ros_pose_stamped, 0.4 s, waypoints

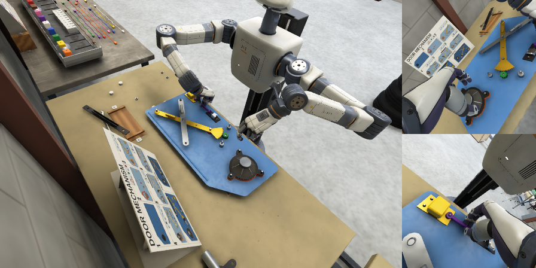R 376 -41 43, 1 2 -100, -100 -4 -1, 3, tips 15 38 124, 24 56 125, 7 56 125, -10 42 56, -22 42 51. L 420 300 161, 0 0 -100, -91 42 0, 60, tips 15 -9 125, 24 -85 125, 6 -84 125, -10 -40 66, -22 -39 59. Base. Camera 945 588 826, -43 -47 -77, -78 62 6
right_pose: {position: {x: 0.3763, y: -0.0408, z: 0.0434}, orientation: {x: -0.720, y: 0.694, z: 0.001, w: 0.009}}
right_gripper: {position: 0.0032}
right_thumb: {thumb_x: 0.0151, thumb_y: 0.0376, thumb_z: 0.1243}
right_index: {index_x: 0.0236, index_y: 0.0560, index_z: 0.1249}
right_middle: {middle_x: 0.0069, middle_y: 0.0555, middle_z: 0.1252}
right_ring: {ring_x: -0.0100, ring_y: 0.0422, ring_z: 0.0561}
right_little: {little_x: -0.0220, little_y: 0.0418, little_z: 0.0505}
left_pose: {position: {x: 0.4202, y: 0.3001, z: 0.1614}, orientation: {x: 0.536, y: -0.844, z: 0.002, w: 0.002}}
left_gripper: {position: 0.0605}
left_thumb: {thumb_x: 0.0150, thumb_y: -0.0091, thumb_z: 0.1245}
left_index: {index_x: 0.0237, index_y: -0.0847, index_z: 0.1255}
left_middle: {middle_x: 0.0061, middle_y: -0.0845, middle_z: 0.1252}
left_ring: {ring_x: -0.0097, ring_y: -0.0404, ring_z: 0.0656}
left_little: {little_x: -0.0215, little_y: -0.0393, little_z: 0.0594}
base: {forward: 0.0000, left: 0.0000, turn_left: 0.000}

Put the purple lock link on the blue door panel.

right_pose: {position: {x: 0.3768, y: -0.0415, z: 0.0429}, orientation: {x: -0.717, y: 0.698, z: 0.001, w: 0.009}}
right_gripper: {position: 0.0176}
right_thumb: {thumb_x: 0.0154, thumb_y: 0.0286, thumb_z: 0.1247}
right_index: {index_x: 0.0238, index_y: 0.0657, index_z: 0.1251}
right_middle: {middle_x: 0.0070, middle_y: 0.0651, middle_z: 0.1254}
right_ring: {ring_x: -0.0096, ring_y: 0.0410, ring_z: 0.0573}
right_little: {little_x: -0.0212, little_y: 0.0409, little_z: 0.0511}
left_pose: {position: {x: 0.4201, y: 0.2999, z: 0.1618}, orientation: {x: 0.537, y: -0.844, z: 0.004, w: 0.003}}
left_gripper: {position: 0.0604}
left_thumb: {thumb_x: 0.0150, thumb_y: -0.0092, thumb_z: 0.1245}
left_index: {index_x: 0.0236, index_y: -0.0846, index_z: 0.1255}
left_ring: {ring_x: -0.0097, ring_y: -0.0404, ring_z: 0.0657}
left_little: {little_x: -0.0213, little_y: -0.0393, little_z: 0.0594}
base: {forward: 0.0000, left: 0.0001, turn_left: 0.000}
